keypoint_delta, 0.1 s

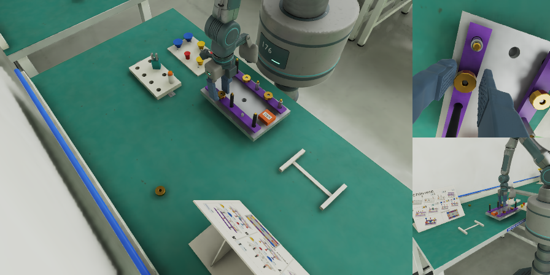R 36 755 683, 4 100 3, 77 -5 64, 35. Base. Camera 1652, -3 84 54, 100 3 0

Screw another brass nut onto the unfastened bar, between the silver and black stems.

R496500495503500504496500498 B500500500
